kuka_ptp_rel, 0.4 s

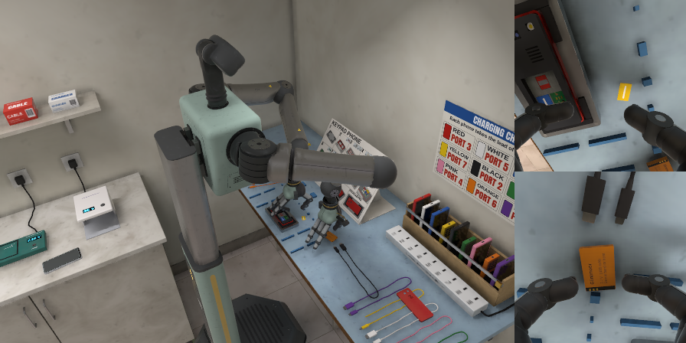R joints 82 33 -122 114 -58 -20 -24, 373 -156 881, -1 1 -100, -98 -21 1, 38, tips 0 -29 129, 23 103 129, 0 27 131, -23 100 131. L joints 80 8 -118 114 -67 -21 -6, 317 19 899, 1 1 -100, 94 -35 1, 44, tips 0 31 131, 23 -103 129, 0 -31 132, -23 -102 129. Torso joints 882. Base. Camera -286 -1141 2066, 29 75 -59, 90 -43 -10

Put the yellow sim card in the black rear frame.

R: GRIP(38.0)
L: PTP_REL {A1 3.36, A2 -2.82, A3 -3.82, A4 -2.24, A5 4.68, A6 3.29, A7 -32.94}
L: GRIP(30.5)
L: SET_thumb({thumb_x 0.0, thumb_y -3.9, thumb_z 0.6})
L: SET_middle({middle_x 0.0, middle_y 5.3, middle_z 0.2})
